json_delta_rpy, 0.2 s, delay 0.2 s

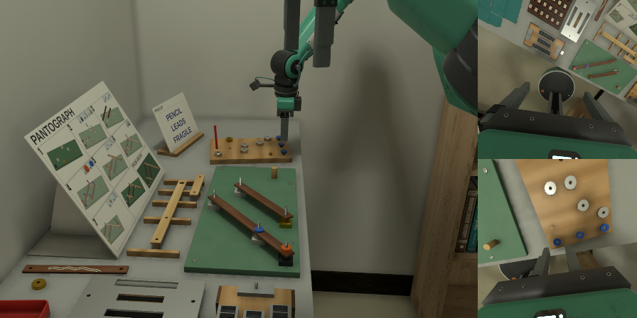R 309 -573 862, 0 -1 -100, -30 -95 1, 31. L 493 73 1237, 0 0 -100, 0 -100 0, 110. Base. Camera 723 699 1361, -20 -90 -40, -98 21 0

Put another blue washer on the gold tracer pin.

{"right": {"position": {"x": -0.2, "y": 0.0, "z": -16.8}}}
